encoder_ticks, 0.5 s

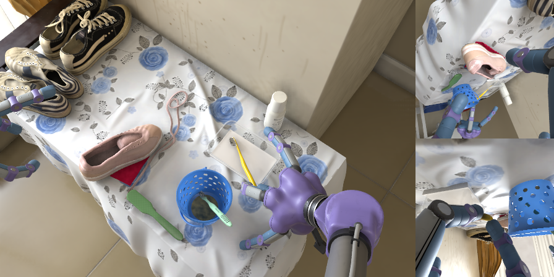R joints 24 10 27 83 -61 -132, 586 -222 74, 32 60 -73, -29 80 53, 12, tips 0 -16 178, 124 0 173, 0 16 178, -124 0 173. L joints -6 16 78 72 -64 -131, 512 265 150, 40 -48 -79, 64 75 -13, 84, tips 0 52 179, 144 0 160, 0 -51 179, -146 0 157. Camera 263 -214 953, 42 13 -90, 28 -96 -1
2316,2158,2355,2997,1351,550,12,0,-16,178,124,0,173,0,16,178,-124,0,173,1982,2229,2938,2863,1323,553,84,0,52,179,144,0,160,0,-51,179,-146,0,157

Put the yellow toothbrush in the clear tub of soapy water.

2237,2182,2519,2987,1296,658,27,0,-23,179,146,0,158,0,23,179,-145,0,158,1982,2229,2938,2863,1323,553,83,0,52,179,147,0,156,0,-52,179,-147,0,156
